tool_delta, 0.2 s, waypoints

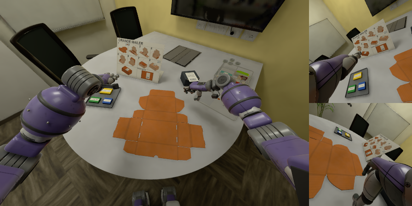R 239 516 461, -10 99 9, -77 -14 62, 36, tips 16 10 117, 16 77 109, 6 43 75, -10 40 66. L -214 370 360, -4 99 15, 18 15 -97, 29, tips 55 -104 74, 26 -142 100, 4 -154 102, -17 -143 100. Base. Head -6 52. Camera 1361, 0 79 62, 100 0 0

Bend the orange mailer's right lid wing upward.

R502502512500499499494t500506494i500499499m500501501r500500501 L521530543508499496501i500497497r500498497 B500500500 E500496
